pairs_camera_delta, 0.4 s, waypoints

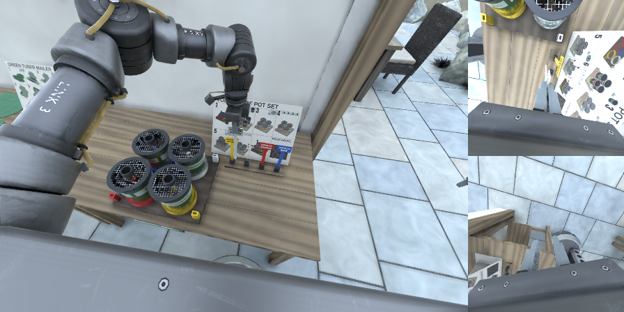R 624 87 447, 0 60 80, 29 76 -58, 26. L 6 -99 641, 0 60 80, 21 -78 58, 1. Base. Camera 751, 0 -60 -80

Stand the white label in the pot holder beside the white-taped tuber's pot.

R: position x=+0 y=+0 z=+0 rotation rx=+0.0 ry=+0.0 rz=+0.0 | L: position x=-82 y=-26 z=+21 rotation rx=-0.3 ry=+0.0 rz=+0.0 grip=-1
